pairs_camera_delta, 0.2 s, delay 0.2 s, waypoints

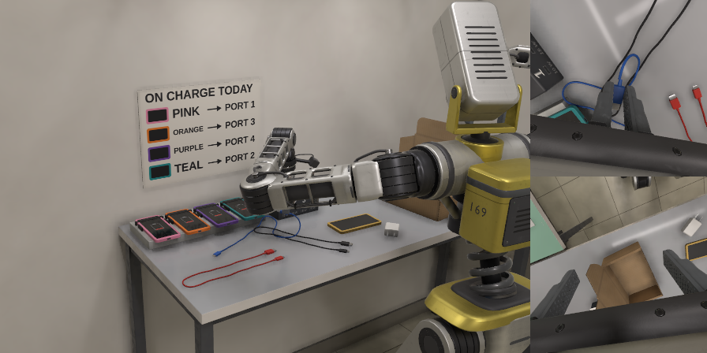R 628 -142 1571, -2 94 33, -91 12 -40, 110. L 61 91 1581, 6 93 36, -13 36 -92, 15. Base. Camera 1518, 2 -94 -33

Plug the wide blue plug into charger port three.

R: position x=+0 y=+0 z=+0 | L: position x=+37 y=-11 z=+39 rotation rx=+0.5 ry=+10.9 rz=+5.1 grip=-15 | base forward=-1 left=+0 turn_left=+0.0
